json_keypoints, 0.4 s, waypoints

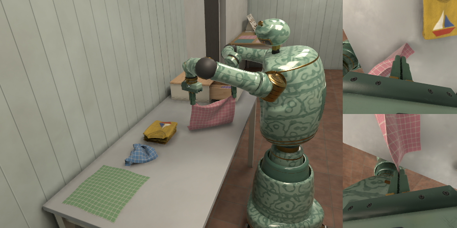R 309 14 981, -4 -2 -100, 62 -78 0, 2. L 504 166 980, 0 1 -100, 95 -32 0, 2. Base. Camera -20 1388 1558, 43 -79 -43, -89 -44 -9
{"right": {"points": [313.0, 16.7, 1100.5, 301.9, 22.3, 980.7, 315.6, 5.1, 980.6]}, "left": {"points": [503.5, 165.4, 1100.2, 514.3, 162.6, 980.2, 493.4, 169.5, 980.2]}, "base": [0.0, 0.0, 0.000]}

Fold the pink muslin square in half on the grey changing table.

{"right": {"points": [312.2, 17.8, 1076.8, 301.6, 22.9, 956.9, 314.1, 7.2, 956.8]}, "left": {"points": [502.8, 166.7, 1077.0, 514.6, 163.5, 957.0, 491.3, 171.3, 957.0]}, "base": [0.1, 0.1, 0.000]}
